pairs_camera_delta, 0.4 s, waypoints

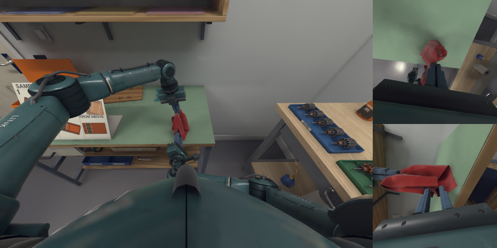R -39 69 649, 0 -68 73, 48 64 60, 23. L -45 -63 610, 16 66 73, 99 -11 -12, 2. Base. Head 0 48. Camera 577, 0 -67 -74

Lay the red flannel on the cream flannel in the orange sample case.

R: position x=+0 y=-12 z=+7 rotation rx=-0.1 ry=+0.0 rz=+0.0 | L: position x=+0 y=+0 z=+0 grip=-2 | base forward=+0 left=+0 turn_left=+0.0 | head pan=+0.1 tilt=+0.0
